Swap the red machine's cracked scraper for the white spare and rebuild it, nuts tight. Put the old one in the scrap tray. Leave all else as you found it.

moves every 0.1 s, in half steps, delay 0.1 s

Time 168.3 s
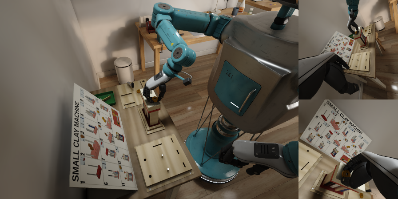C547 R504619363500600500400500503019t515530624i525564626m507565625e513558433 L556604285500600500590500457035t515488625i515419626m507457574e643570249

R497500503501620502500e529466402
R499500504501614502500t501513497i498493498m499495499e532470417
R499498504500576502500t500505499i499497499m500498499e523480448
R499496504500530500500t499500500i500501500m500501500
R499494504t500499500m500502500
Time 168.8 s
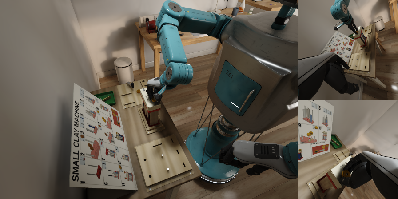C547 R503619363499600501447499585020t515529625i524564626m506565625e520551410 L556605285500600500590500457035t515488625i515419626m507457574e643570249

R500492502500494500500t500499499i500502500m500503500
R500490500498454500500t500500499i500503500m500503500
R500490500499410498500t500496499i500506500m500505500e493466558
R500492502500386498500t500493500i500508500m500506500e489466580
R500496502500380500500m500504500e490478588
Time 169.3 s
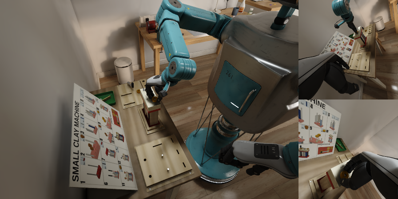C547 R503617363500600500424500565028t515526624i525568626m506569625e519547415 L556605285500600500590500457035t515488625i515419626m507457574e643570249

R500500500500380500500t500497500
R500502500500382498500i499500500e491504609
R500500500500382498500
R502500500500384498500e502518605
R500502500499396498500e508512580
